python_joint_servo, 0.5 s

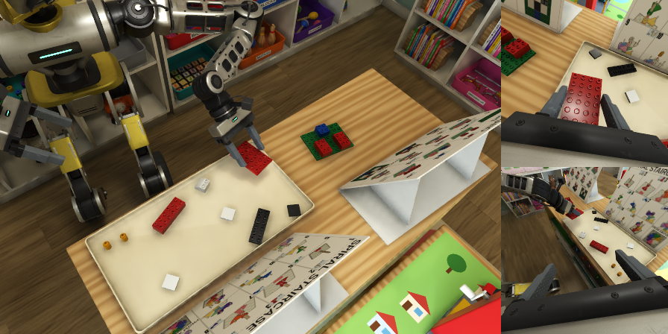R joints 56 33 -25 134 -98 88 -1, 362 -43 238, 31 76 -57, 95 -25 19, 110. L joints 56 77 -60 128 -141 79 76, 463 362 80, 64 27 -71, 39 -92 0, 63. Torso joints 268. Camera 973 78 902, -48 27 -83, 44 90 4
right.servo_j([0.971, 0.583, -0.429, 2.335, -1.706, 1.528, -0.018])
right.gripper.move(0.110)
left.servo_j([0.970, 1.347, -1.041, 2.236, -2.453, 1.375, 1.324])
left.gripper.move(0.063)
torso.move(0.268)

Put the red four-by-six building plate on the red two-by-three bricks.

left.servo_j([1.007, 1.312, -0.993, 2.072, -2.451, 1.566, 1.444])
left.gripper.move(0.053)
